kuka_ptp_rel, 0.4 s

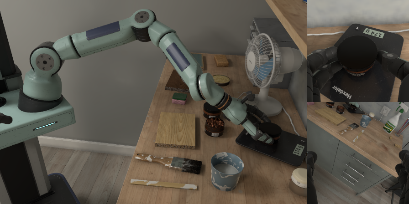R joints -3 2 1 141 74 38 -75, 473 -35 234, 42 78 -46, 90 -31 30, 152, tips 0 -92 177, 15 90 178, -15 90 178. L joints 62 52 51 82 65 -54 15, 732 740 54, 56 61 -56, 73 -68 0, 68, tips 0 46 177, 15 -47 178, -15 -42 178. Torso joints 524. Camera 1181 -50 670, -70 49 -52, 57 82 0

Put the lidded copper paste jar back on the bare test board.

R: PTP_REL {A1 0.03, A2 -0.04, A3 -0.03, A4 0.03, A5 -0.04, A6 0.06, A7 -0.03}
L: PTP_REL {A1 -0.06, A2 -0.43, A3 0.02, A4 0.09, A5 0.50, A6 0.01, A7 -0.23}
L: GRIP(51.8)
L: SET_thumb({thumb_x 0.0, thumb_y -4.3, thumb_z -2.4})
L: SET_index({index_x 0.0, index_y 13.1, index_z -2.2})
L: SET_middle({middle_x 0.0, middle_y 1.1, middle_z -1.5})
